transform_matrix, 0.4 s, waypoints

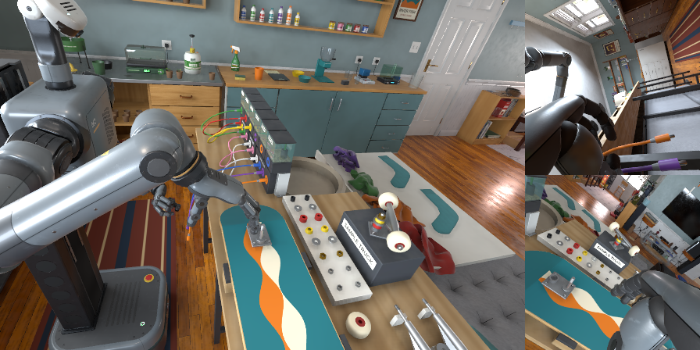R 445 -420 1175, 0 0 -100, 100 0 0, 96, tips 17 -13 122, 29 106 123, 6 107 125, -18 107 121. L 317 31 792, 81 -55 -21, 44 80 -41, 7, tips 17 -29 108, 25 -63 109, 6 -44 75, -13 -40 67. Base. Camera 394 -825 1570, 24 79 -56, 97 -21 12
right matrix: -0.001 1.000 -0.002 0.445 1.000 0.001 -0.004 -0.420 -0.004 -0.002 -1.000 1.175; gripper: 0.096; thumb: 0.017 -0.013 0.122; index: 0.029 0.106 0.123; middle: 0.006 0.107 0.125; ring: -0.018 0.107 0.121
left matrix: -0.391 0.436 0.811 0.317 -0.240 0.802 -0.547 0.031 -0.889 -0.408 -0.209 0.792; gripper: 0.007; thumb: 0.017 -0.029 0.108; index: 0.025 -0.063 0.109; middle: 0.006 -0.044 0.075; ring: -0.013 -0.040 0.067
base: 0.000 0.000 0.000

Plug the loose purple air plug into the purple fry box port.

right matrix: -0.001 1.000 -0.002 0.445 1.000 0.001 -0.005 -0.420 -0.005 -0.002 -1.000 1.175
left matrix: -0.399 0.413 0.819 0.316 -0.256 0.807 -0.532 0.032 -0.881 -0.422 -0.216 0.786; gripper: 0.008
